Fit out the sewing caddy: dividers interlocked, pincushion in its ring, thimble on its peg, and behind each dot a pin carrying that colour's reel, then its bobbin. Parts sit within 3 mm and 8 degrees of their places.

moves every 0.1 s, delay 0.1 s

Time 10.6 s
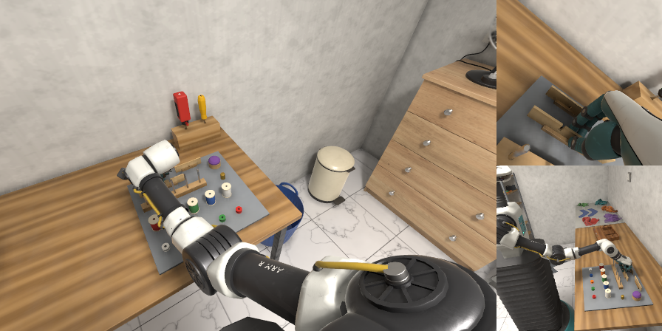C544 R432656387500600500446500584001t515538626i524554626m506554627r490540566l479539560e491610300 E463543

Rt501517493i498495497m499495496r500500497
Ri498493497m499493496r500500497l501500497
R500498499r500500497
R500497499t502514495r500500497l501501497
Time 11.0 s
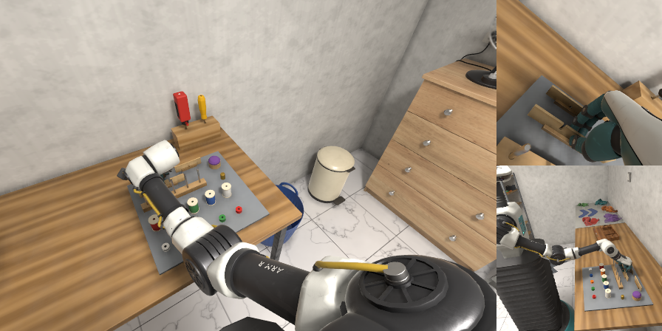C544 R432656386500600500446500584000t515541624i523555625m506555625r490540563l479539557e491610300 E463543

R500492499r500500497
R500485499
R500475499r500501497l500500498
R500467499
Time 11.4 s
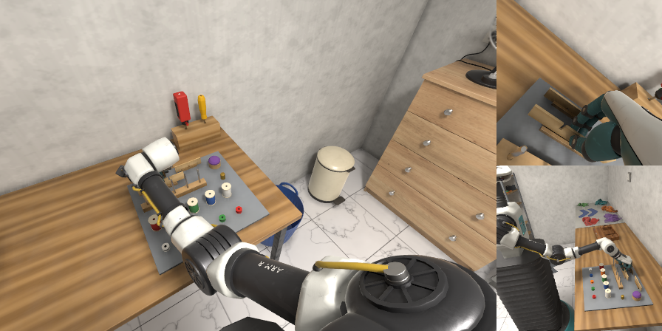C544 R432652386500600500446500584000t515541624i523555625m506555625r490540560l479540554e491610300 E463543

R500462499
R499461498r499501498l500501498
R499466498
R500473499
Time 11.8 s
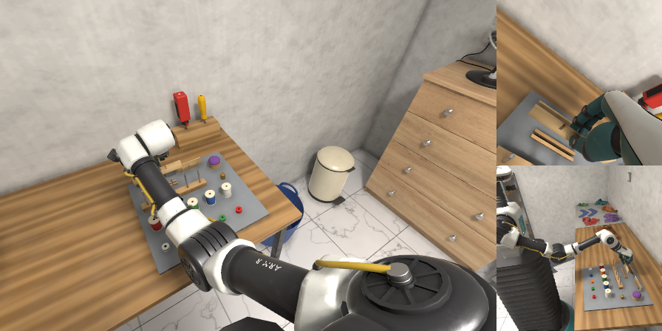C544 R432638386500600501446499584000t515541624i523555625m506555625r490541557l479541552e489608301 E463543

R500485499r500502499l500501499
R500493499
hold
hold
hold
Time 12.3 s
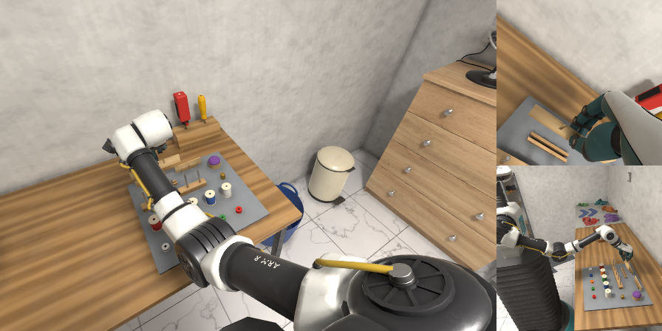C544 R432633386500600500446500584000t515541624i523555625m506555625r490543556l478542551e488606302 E463543

B501502503
B505509511
B511518522
B516528533
B521537544
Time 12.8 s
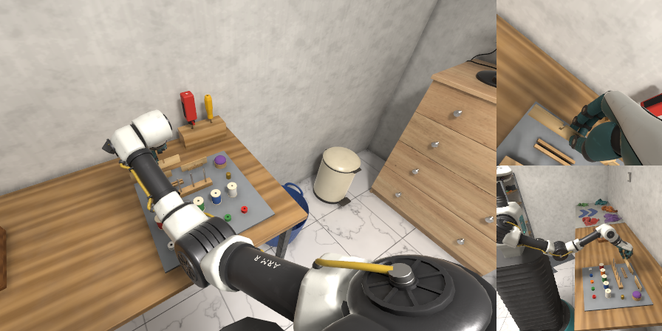C544 R431633386499600500446500584000t515541624i523555625m506555625r490543556l478542551e485606302 E463543

B524545554
B527551561
B530557567
B531559570
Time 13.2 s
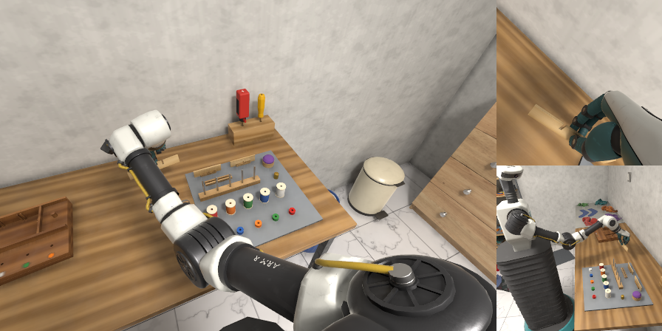C544 R431633386500600500446500584000t515541624i523555625m506555625r490543556l478542551e486605301 E463543

B531561573
B530560572
B530557569
B528553564
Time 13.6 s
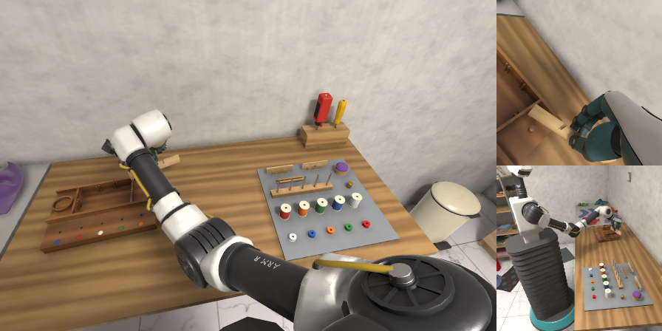C544 R433633386500600500446500584000t515541624i523555625m506555625r490543556l478542551e488606301 E463543

B525547557
B522541549
B518532539
B513523529
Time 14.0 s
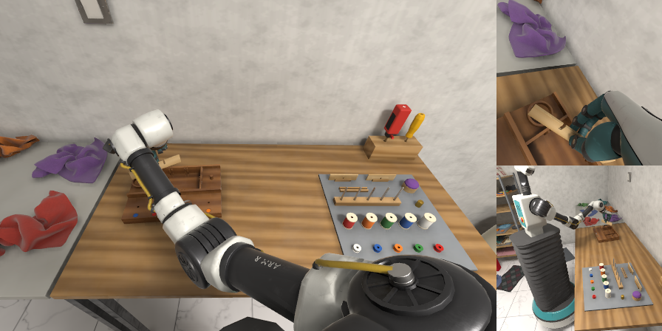C544 R433633386500600500446500584000t515541624i523555625m506555625r490543556l478542551e489606302 E463543

B507513516
hold
hold
hold
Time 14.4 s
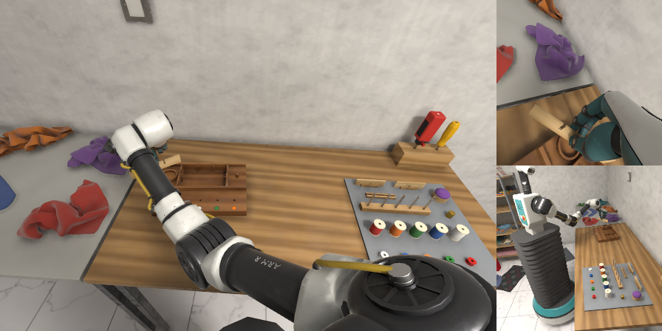C544 R434633386500600500446500584000t515541624i523555625m506555625r490543556l478542551e490606302 E463543

hold
hold
hold
hold
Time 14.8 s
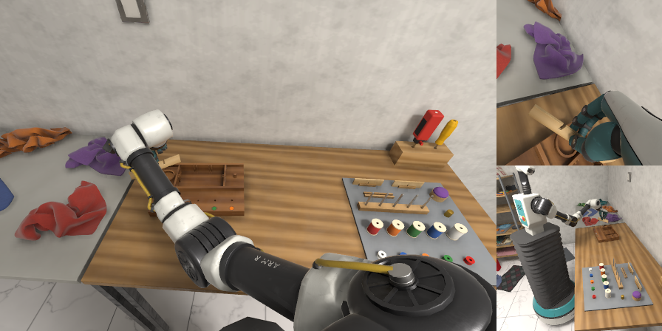C544 R432633386500600500446500584000t515541624i523555625m506555625r490543556l478542551e487606302 E463543

hold
hold
R505498500500503500500
R510499501501506500500
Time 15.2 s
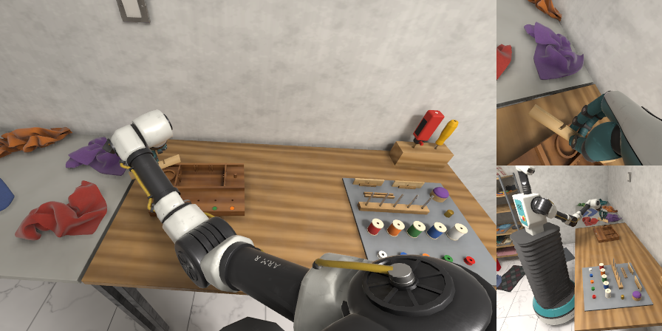C544 R432633386500600500446500584000t515541624i523555625m506555625r490543556l478542551e488606302 E463543

R519502503501509500500
R525505504502512500500
R532508506502516499500
R536509507502518499500
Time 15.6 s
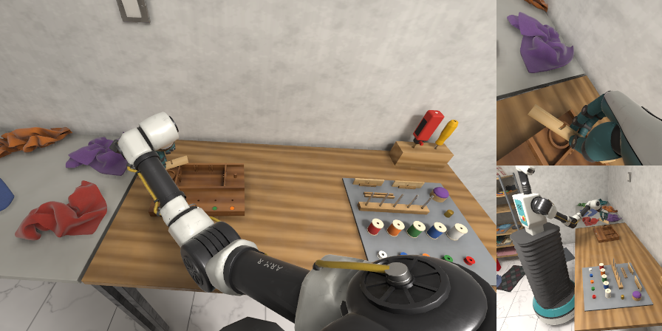C544 R440634388500600502456498590000t515541624i523555625m506555625r490543556l478542551e491609301 E463543

R538510507502519499500
R538511507502519499500
R534510507502518499500
R530509507502516499500
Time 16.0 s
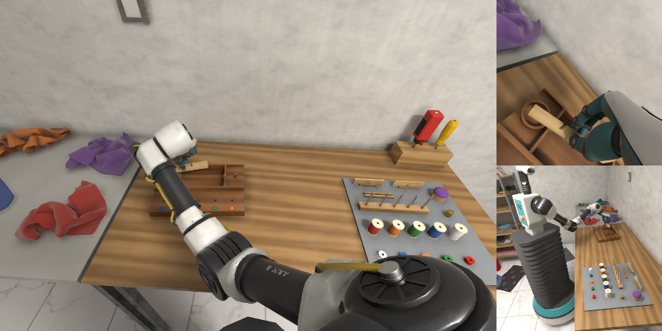C544 R454639392502600504481496598000t515541624i523555625m506555625r490543556l478542551e497615300 E463543

R523508504501512499500
R516506502501508499500
R508502500501504499500
R502500499
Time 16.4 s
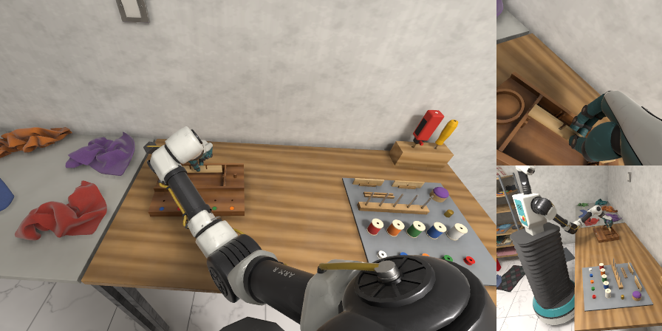C544 R465643394503600505499495600000t515541624i523555625m506555625r490543556l478542551e501618300 E463543

R500498499
R500498499500500500500
hold
R499499498501499500500t500514495
R499500497504496501500
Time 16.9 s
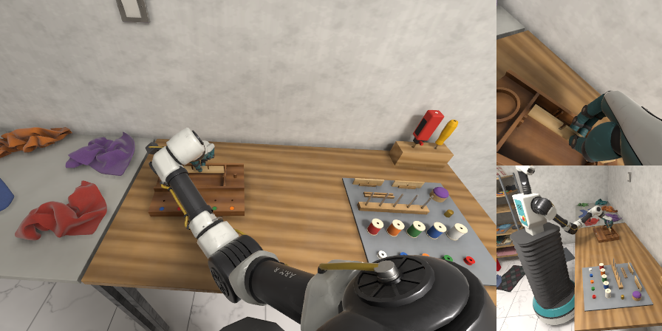C544 R466644394504600506500494600000t515541624i523555625m506555625r490543556l478542551e502618300 E463543

R499501496504495501500
R500502497
R500501499501499501500
hold
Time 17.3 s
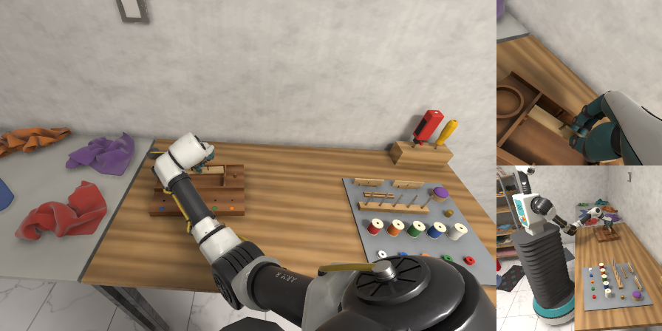C544 R465645394502599510496490599000t515541624i523555625m506555625r490543556l478542551e503620298 E463543

hold
hold
R500500498
R499502498500501499500
R498502498
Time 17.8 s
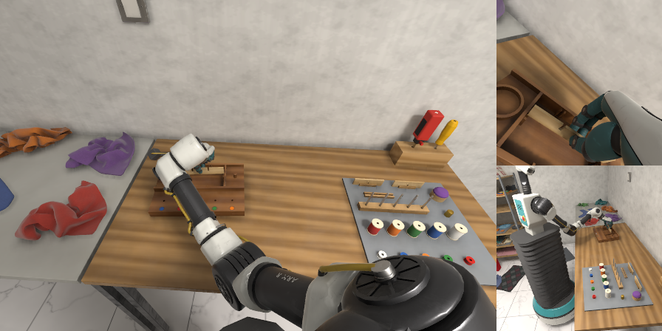C544 R465646394502599510496490599000t515541624i523555625m506555625r490543556l478542551e503621297 E463543

R498500499
R499501499500500501500
R500502499500500502500
R501503498500500503500
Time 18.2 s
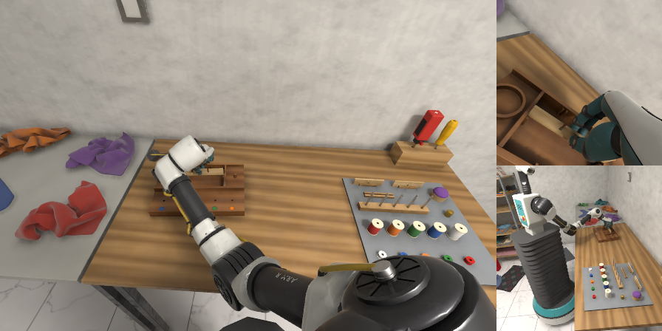C544 R465647394502600510496490599000t515540624i523555625m506555625r490543556l478542551e503620297 E463543

R501503498
R500501499500500501500
hold
R500498499
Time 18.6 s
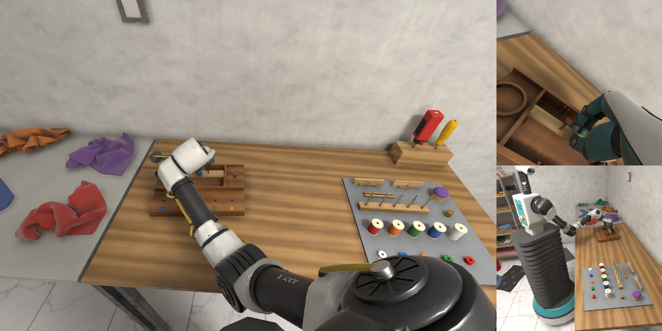C544 R465648394499600510497490599000t515540624i523555625m506555625r490543556l478542551e504621297 E463543

hold
hold
R500502499
R500507499
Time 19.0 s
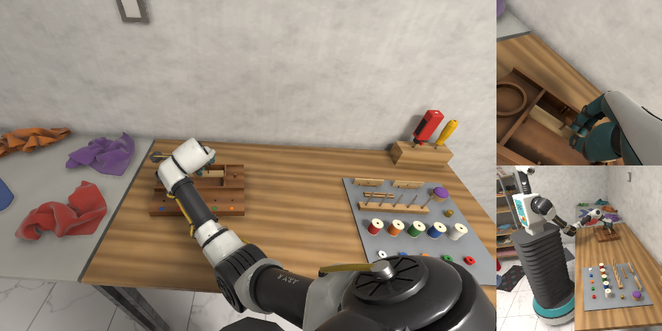C544 R465649394499600510497490599000t515540624i523555625m506555625r490543556l478542551e504621297 E463543

R499510499500501499500
R499509499
R499507499
R500505499501500500500
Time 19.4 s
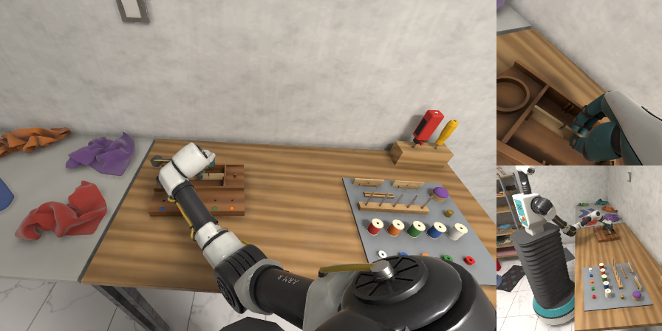C544 R465653394500600509497491600000t515540624i523555625m506555625r490543556l478542551e504622296 E463543

hold
Rt502514495i499492497m500494497
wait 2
Rt501507498i499496499m500497499
R499497499t499500500i499500500m499500500
Rt499498500i499502500m500502500
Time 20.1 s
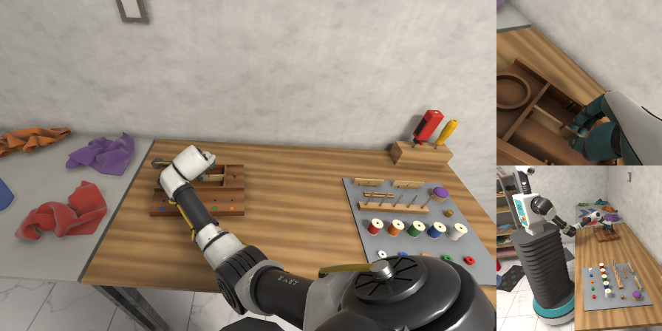C544 R465654394500599510498490599000t515540625i524555626m507555625r490543556l478542551e505622296 E463543

R499496499t500496500i500504500m500504500
R500494499t500492500i500508500m500508500r500499502l500499501
R500489499i500506500m500506500r500497503l501497503
R500482498r500498506l500499504
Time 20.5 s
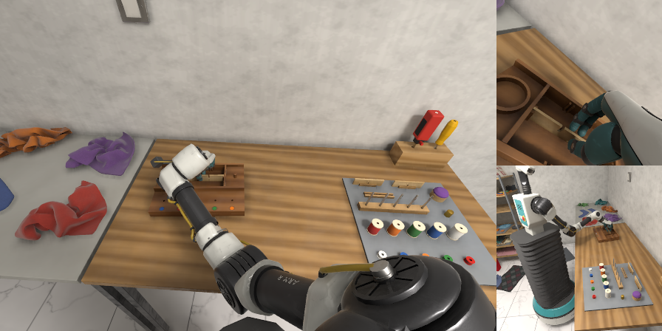C544 R465653394500599510497490599013t515533625i524561625m506561625r490542557l478541551e505622296 E463543

R500477498t500499500r500499504l500499503
R500477499l500501504
R500481499r500500502l501499504
R500488499l501499504
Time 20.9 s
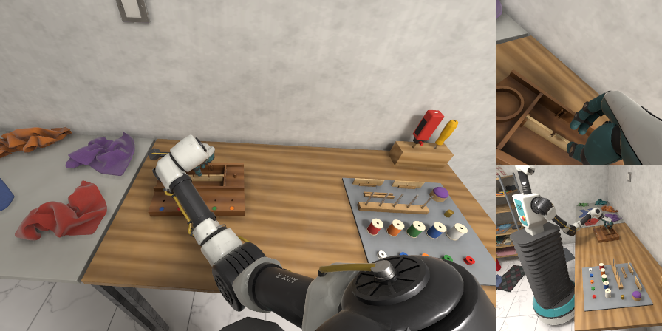C544 R465645394500599510498490599017t515531625i523562625m506563625r490540561l478540556e503621297 E463543

Rr500500502
Rr500500502
Rr500500502
Rr500500502
B499498496
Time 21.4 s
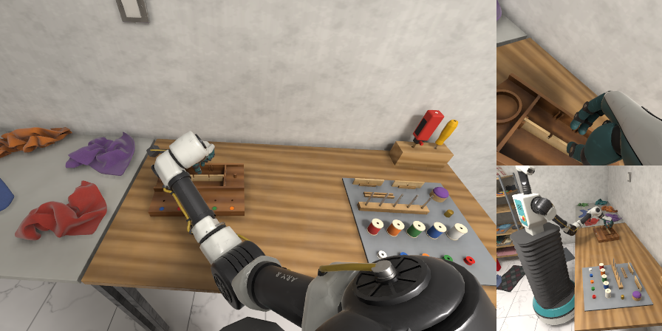C544 R465643394500599510497490599017t515531625i523562625m506563625r490540565l479539560e503620298 E463543

B495491485
B489482471
B484474457
R505498499 B480469446
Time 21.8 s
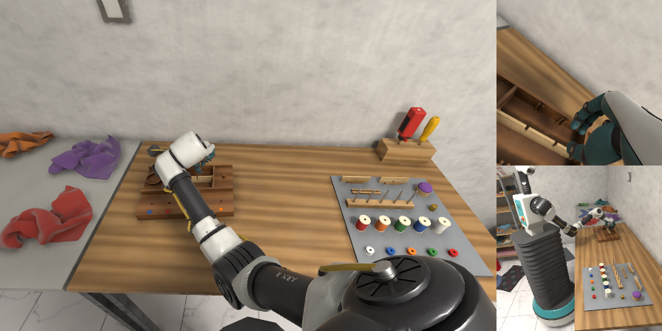C544 R466643394501599510498490599017t515531625i523562625m506563625r490540566l479539560e503620297 E463543

B478465440
B478465440
B480468445
B483474454
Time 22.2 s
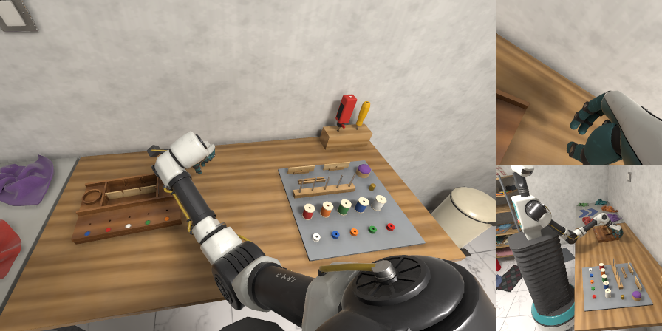C544 R465643394500599510498490599017t515531625i523562625m506563625r490540566l479539560e499620297 E463543

B487480466
B493489482
hold
hold
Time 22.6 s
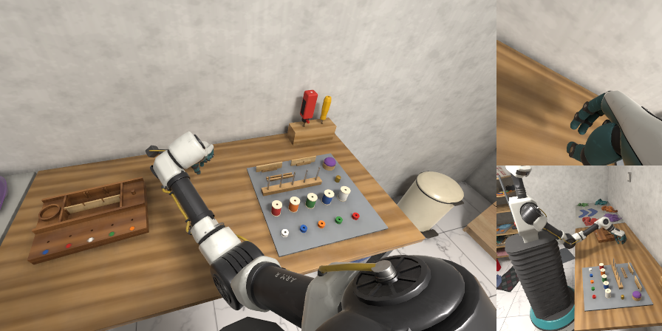C544 R464643394500599510497490599017t515531625i523562625m506563625r490540566l479539560e500620297 E463543

hold
hold
hold
hold
